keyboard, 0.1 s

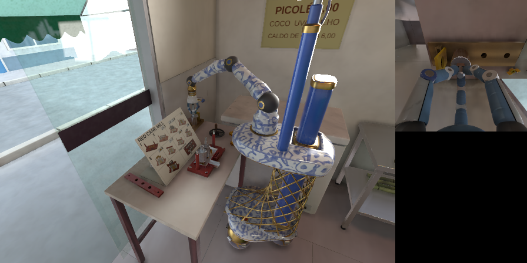R -62 647 1333, 0 100 0, -84 0 -54, 9, tips 0 -14 145, 10 6 146, -10 6 146. Base. Camera 772, -2 53 85, 100 4 0

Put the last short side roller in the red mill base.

> r4 z7
